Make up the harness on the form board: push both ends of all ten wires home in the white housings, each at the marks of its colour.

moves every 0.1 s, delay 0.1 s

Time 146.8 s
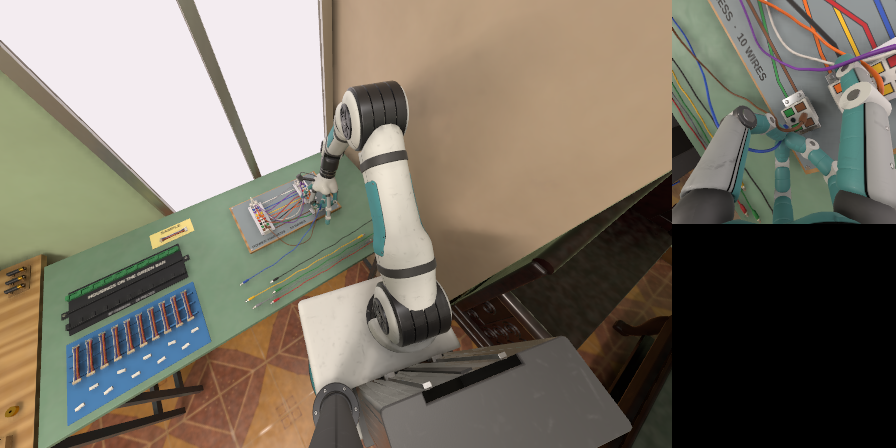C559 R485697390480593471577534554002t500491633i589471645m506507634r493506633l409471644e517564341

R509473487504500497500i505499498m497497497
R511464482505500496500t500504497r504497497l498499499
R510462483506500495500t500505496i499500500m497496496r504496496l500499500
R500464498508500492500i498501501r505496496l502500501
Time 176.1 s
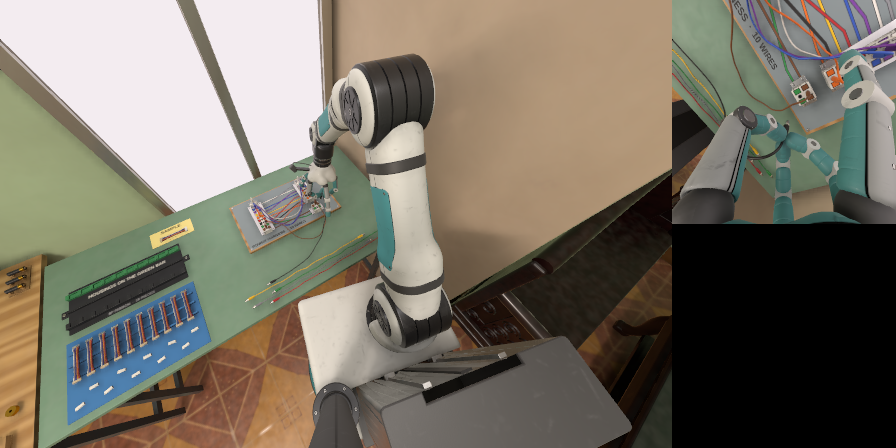C559 R484675392495599489581510558003t500491633i592470644m507507633r493507633l409470644e516549326

R472502543505500494500t500506495i498501501l502501501
R474506540504500495500m495495495
R484520526501500495500t500507495r505495495
R493534511497500495500
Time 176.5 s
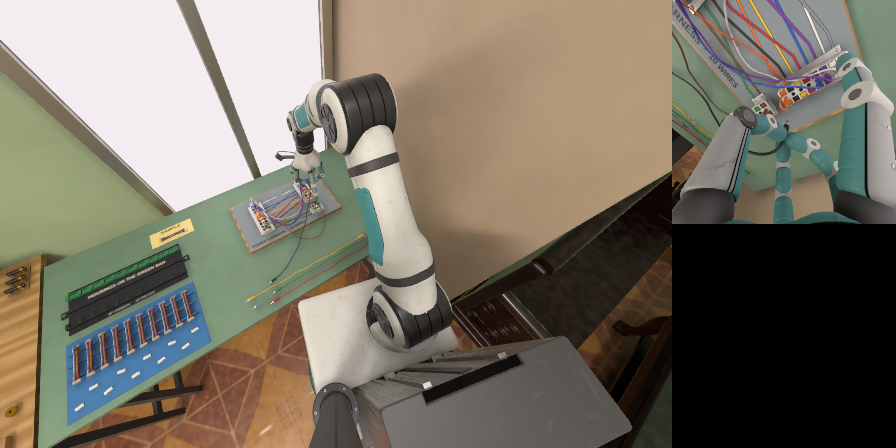C559 R473679408504600493582501558003t500491633i590471645m507507633r494507633l410471645e508561335

R495535500496500496500
R494527495497500498500i499500500
R496514495
R499504498
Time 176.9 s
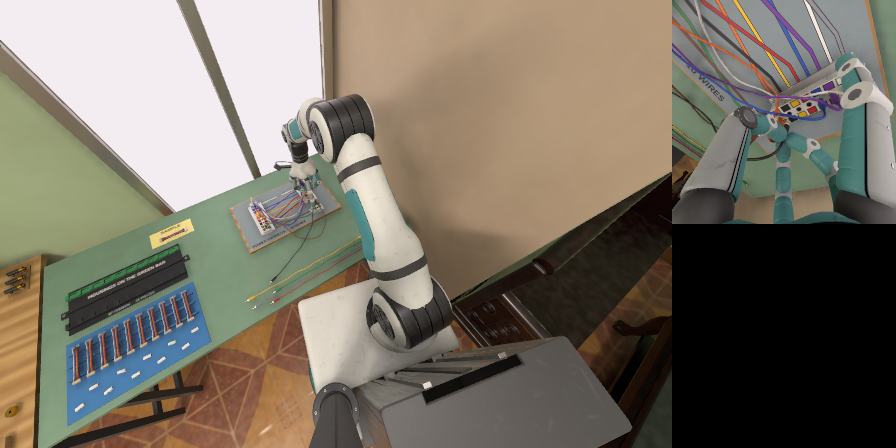C559 R471691407508599488582500558003t500492633i589471645m507507633r494507633l411471645e504570340

hold
hold
R504499499
R505499499
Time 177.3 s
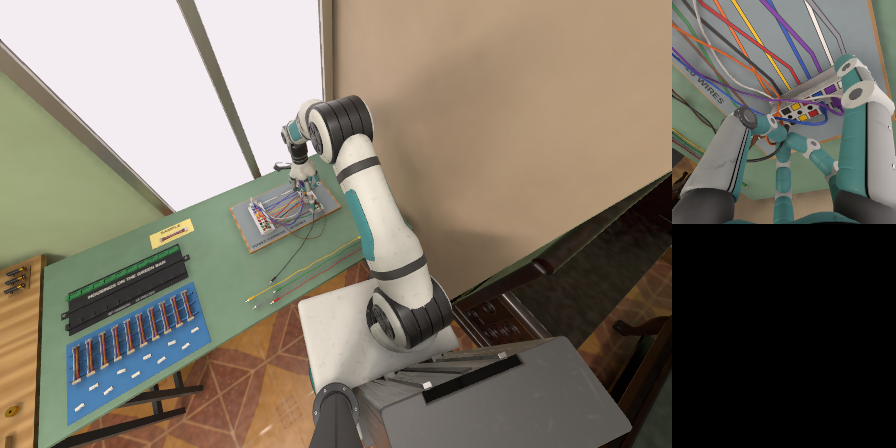C559 R471691407508599488582500558003t500492633i589471645m507507633r494507633l411471645e504570340

R504499500
R502499500
hold
hold
R499502500
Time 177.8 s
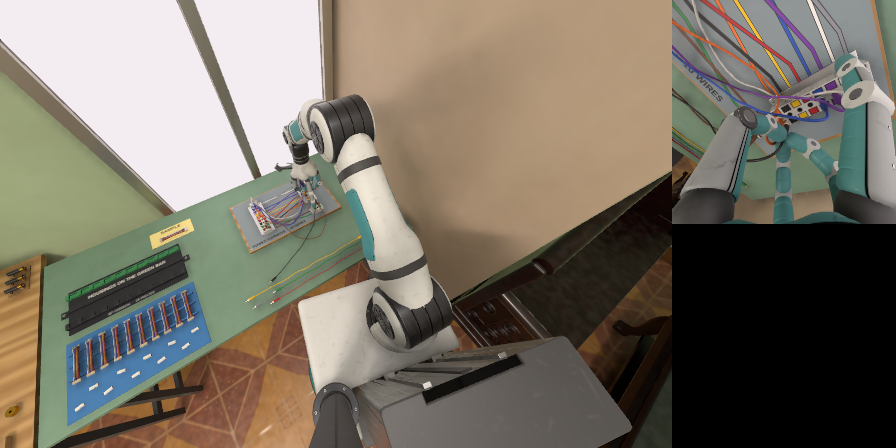C559 R472691407508599488582500558003t500492633i589471645m507507633r494507633l411471645e504570340

R497506500
R497507500
R500506500
R501504501
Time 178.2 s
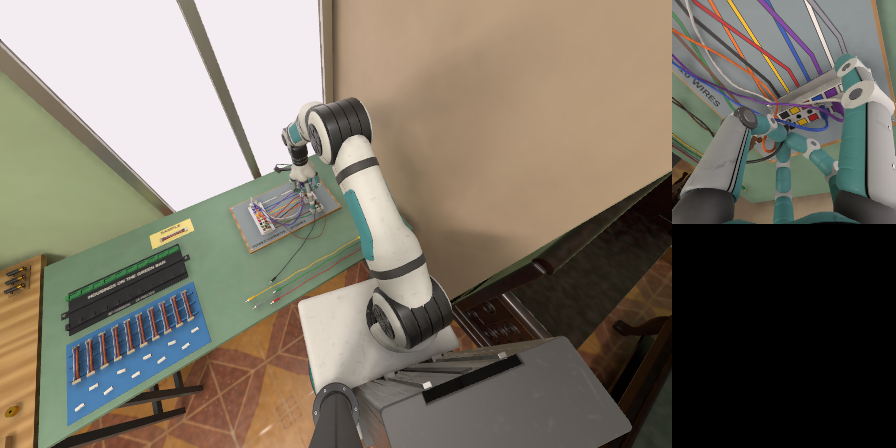C559 R471694408508599488582500558003t500492633i589471645m506507633r493507633l411471645e503572341

R501504502
hold
hold
hold
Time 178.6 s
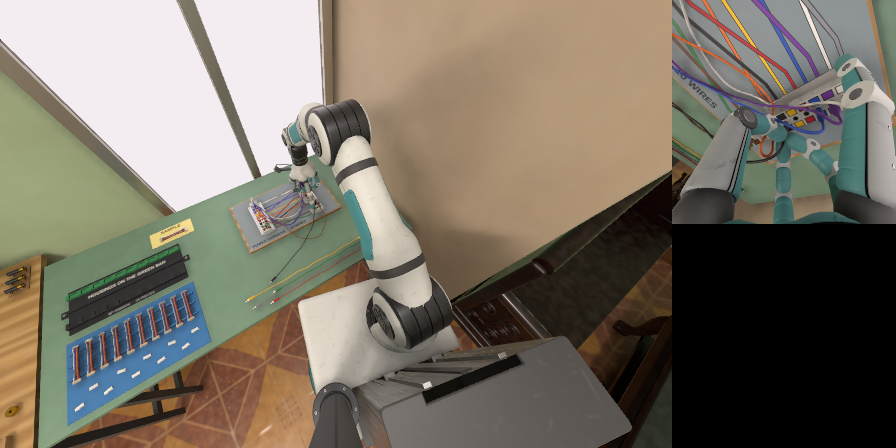C559 R470694409508599489582500558003t500492633i589471645m506507633r494508633l411471645e503573342

hold
R502503499t500509493i502500500m494493494r506493494l499499499
R502505499t500514487i504499499m491488488r510488488l497499498
R502507498t500519481i502499499m488485483r512484483l498499499
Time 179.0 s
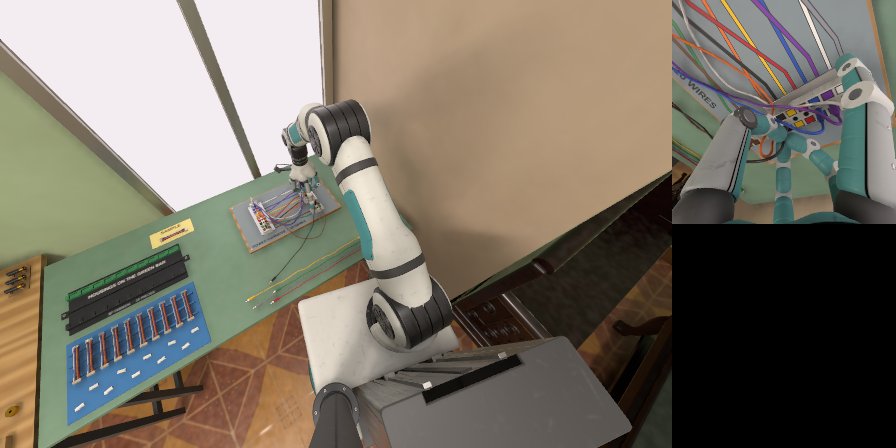C559 R470695409508599489582500558002t500492632i591470644m506507633r494508633l410471645e503573342

R503508497i499500500
R503510497l501500501
R503511497r513484483l502501501
R503512497i499501501
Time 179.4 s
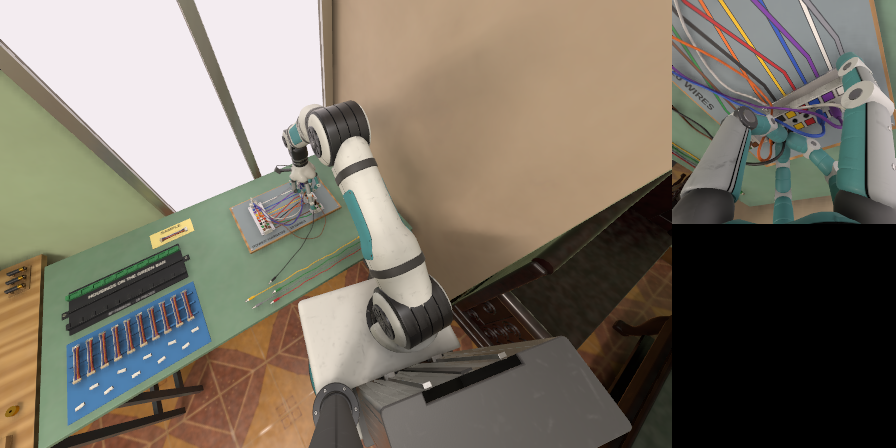C559 R470696409508599489582500558003t500492632i590470644m506507633r493507633l409470645e502574343

R503512497
hold
hold
hold
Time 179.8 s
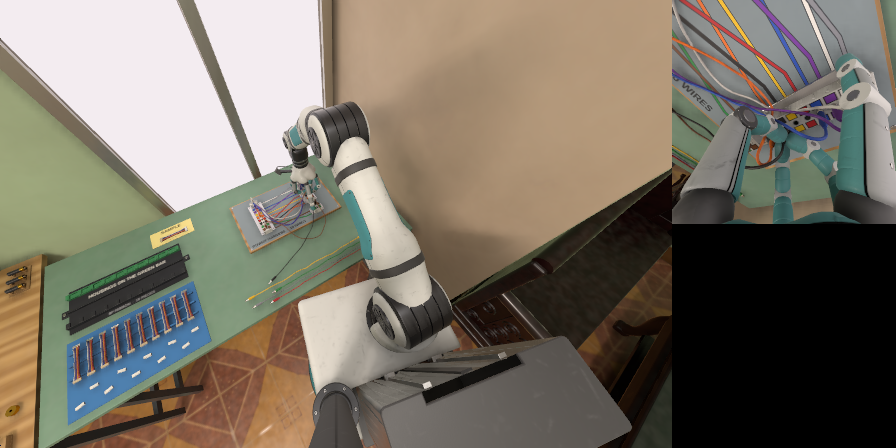C559 R470697409508599489582500558003t500492632i589471645m506508633r492507633l410471645e502574343

R502507498t500518483
R502505498t500513488i506498497m491489488r510489488l494498497
R502503498t500501496i513495492m498498495r504498495l485495491
R502501498t500493500i521493485m503504499r499505499l481494488
Rt500492502i517494487m504506501r498506501l485495489
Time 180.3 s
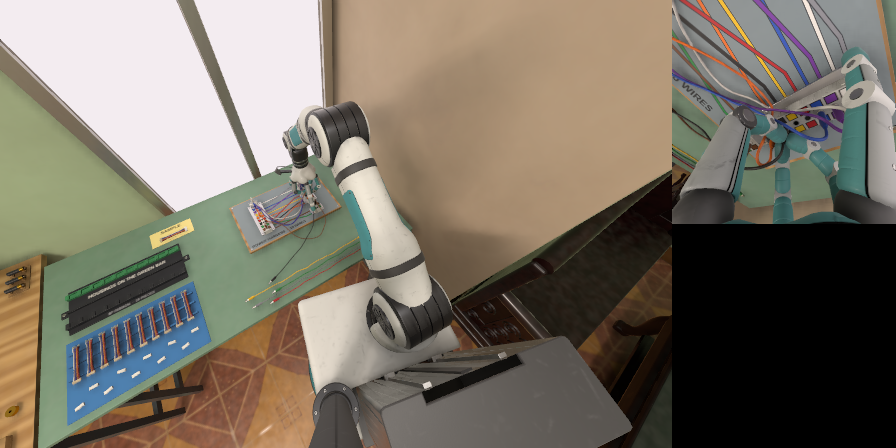C559 R470697409508599489582500558005t500490630i602467638m507508631r492508631l397467638e502574343

R502499498t500492503m504506502r498507502l490497492
Rt500497501i505498496m502503501r498504501l495498495
Rm500501500r499501500
hold
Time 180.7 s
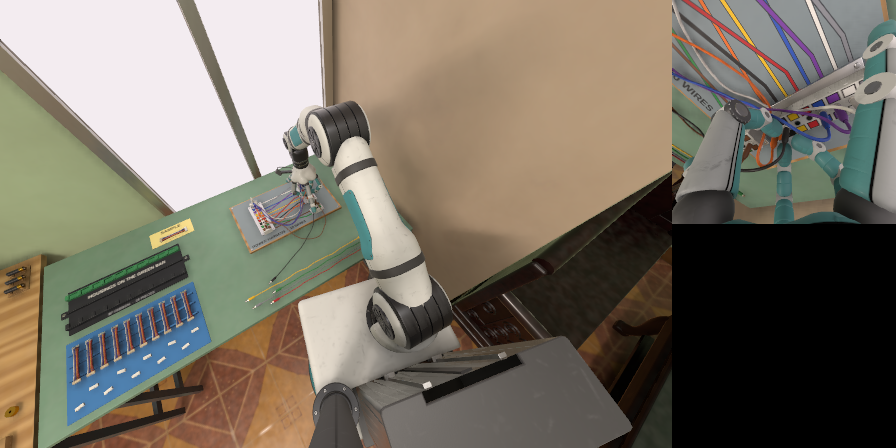C559 R471697408508599488582500558017t500483632i613463629m510513633r490514632l389464631e503574342

Rr500499500l496499496
R501491500502500501500l496499496
R501475499504500502500
R501461497506499504500l496499496
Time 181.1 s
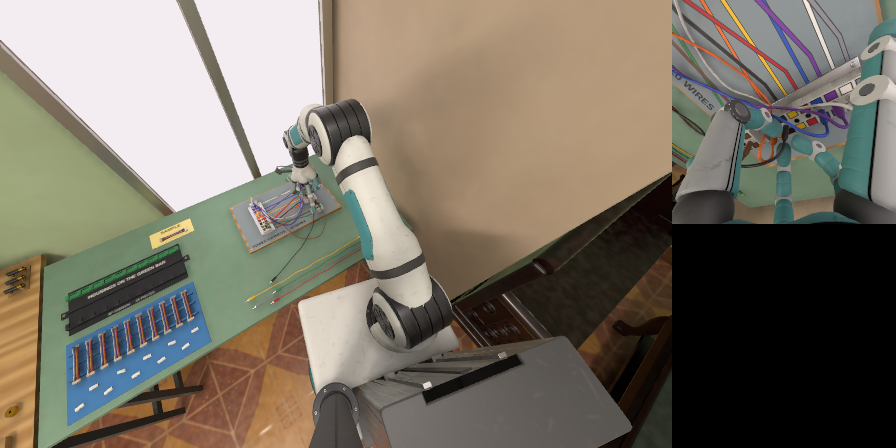C559 R471693408507599491582500558017t500483632i613463629m510514633r490513632l390464632e504569340

R501453494507497506500l496499496
R497460481506490505500
R490478460503477503500
R485493445501468501500
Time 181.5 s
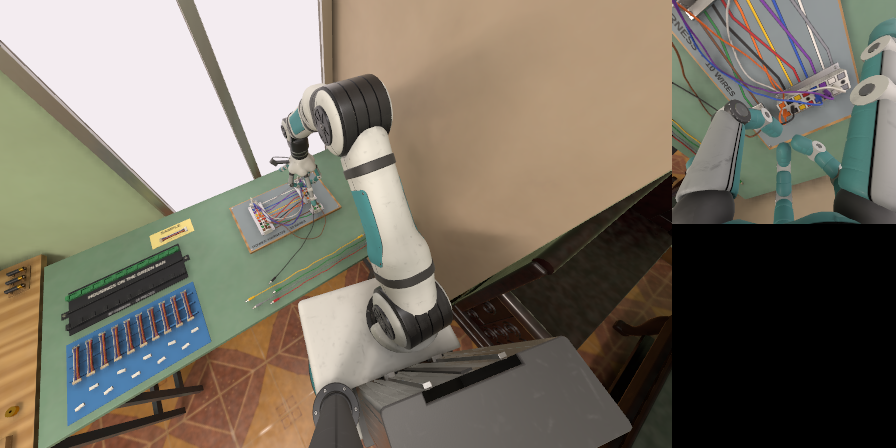C559 R468677400500600500570500571017t500483632i613463629m510514633r490513632l389464631e507554328

R484499440500465500500
R485501440499464500500
R485502440499464500500
R485502440499465500500
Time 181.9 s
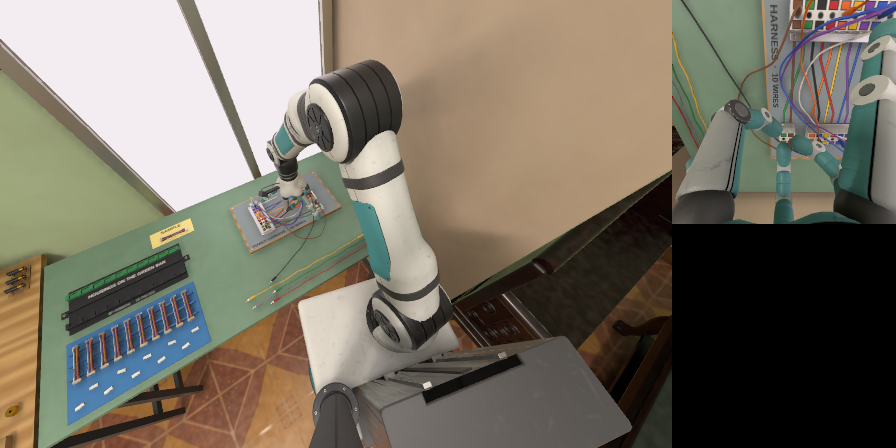C559 R461678374500600501523499597017t500483632i613463629m510514633r490513632l389464631e506545314

R485502440499465500500
R485502440499464500500
R485502440500464500500
R485504441500465501500
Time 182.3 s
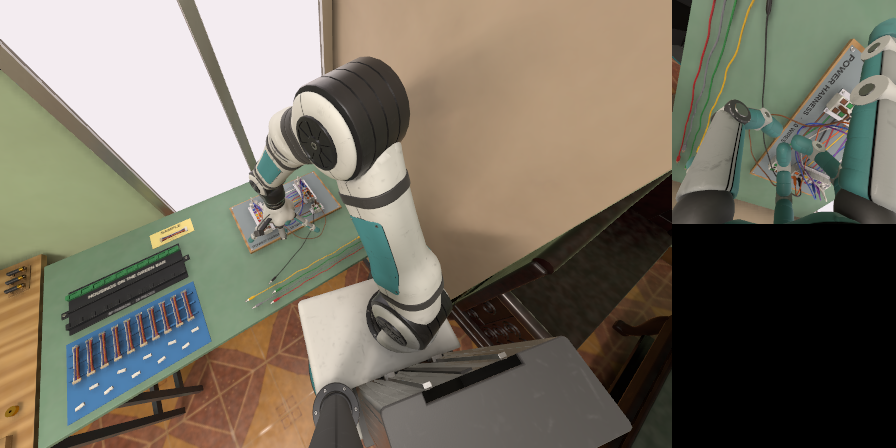C559 R454679347501600501469499595017t500483632i613463629m510514633r490513632l389464631e505540302

R485509443499467501500
R487518449499472500500
R489529459499478500500
R492533469499484500500
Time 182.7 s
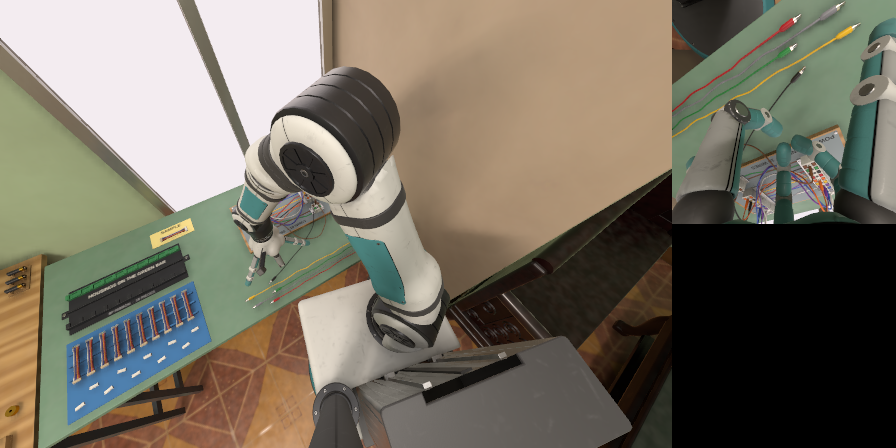C559 R448687326500600501432500573017t500483632i613463629m510514633r490513632l389464631e499541296

R495529478499489500500
R498519487499493501500
R500507495
hold
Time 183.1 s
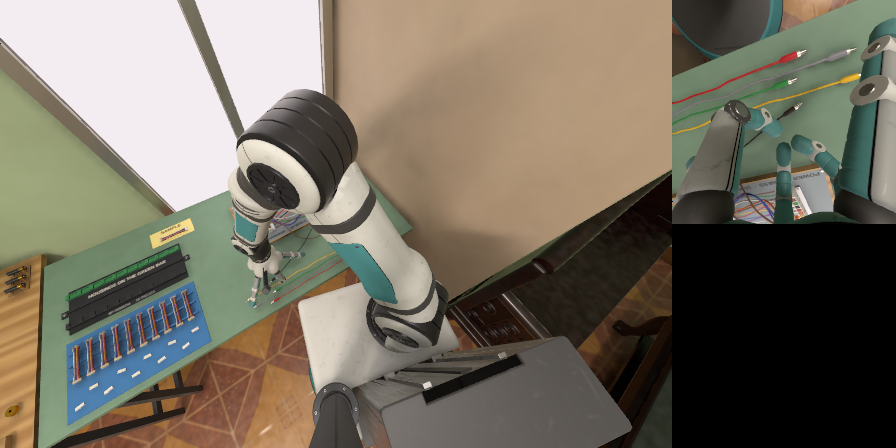C559 R447696319500600500424500565017t500483632i613463629m510514633r490513632l389464631e492545297

hold
hold
R499518500498499497500
R498534500496497495500
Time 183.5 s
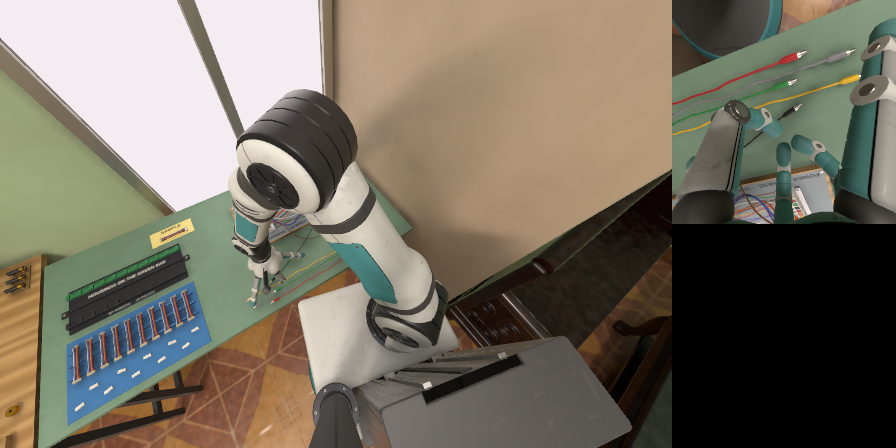C559 R446699319502600499423502564017t500483632i613463629m510514633r490513632l389464631e489547298

R499534500497498496500
R501523500499499499500
R502512499
R501503499500500500500
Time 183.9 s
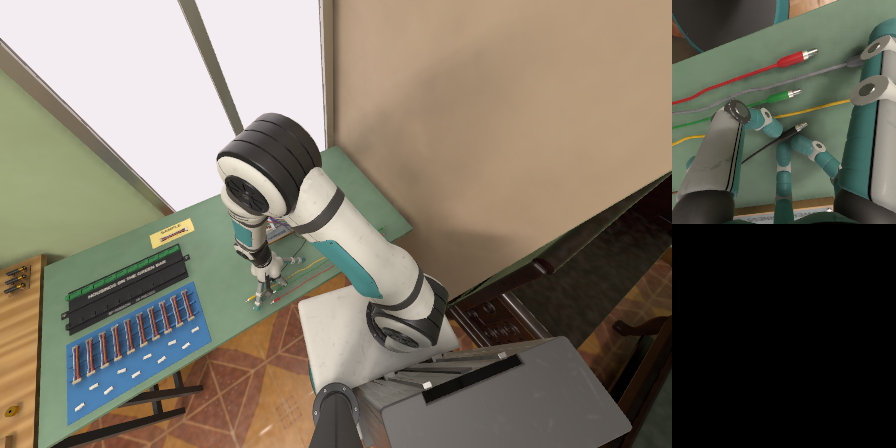C559 R446710319505600496422506562016t500483632i613463629m509513632r490512632l389464631e481555302

hold
Rt500502500m500500501r501500501l498499498
Rt500505500m498497501r503498501
Rr503498501
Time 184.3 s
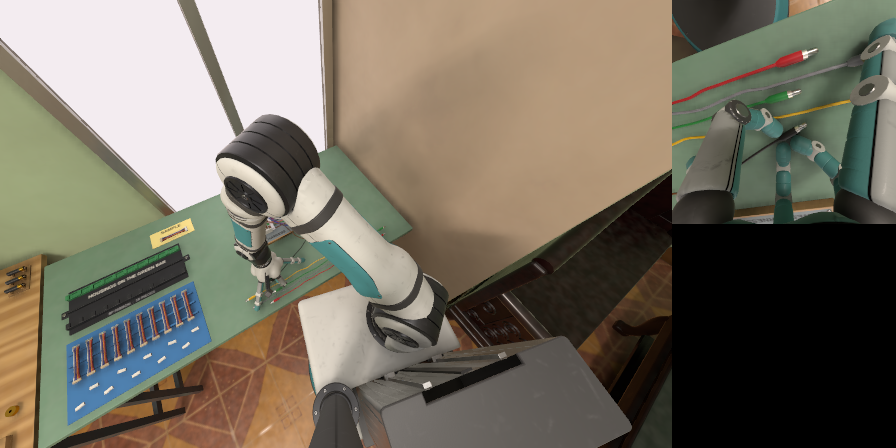C559 R446710319505600496422507562011t500487632i613463629m508511632r492511632l389464631e481555302

Rt500505500m498497501r503497501
Rt500505500m498497501r502497501
Rt500500501m500501501r502497501
Rt500501499m500501500r500501500
